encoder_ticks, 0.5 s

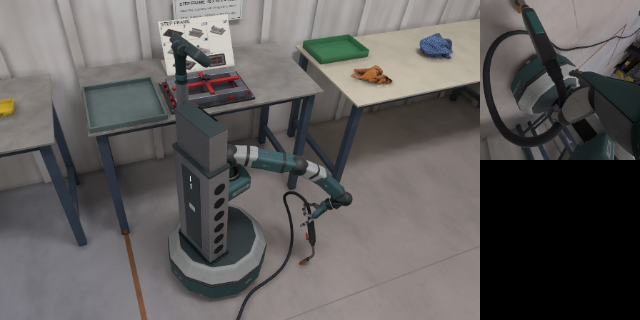R joints 43 90 43 103 74, 397 -267 422, -16 94 -29, -81 -30 -51, 50, tips 24 28 125, 27 144 97, 5 41 110. Torso joints 329. Base. Camera -841 -1011 2044, 51 53 -68, 75 -66 5
2540,3075,2543,3223,2888,50,24,28,125,27,144,97,5,41,110,329,0,0,2048

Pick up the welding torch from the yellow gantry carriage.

2522,2985,2639,3199,2886,52,20,26,125,27,144,96,5,40,110,329,0,0,2048
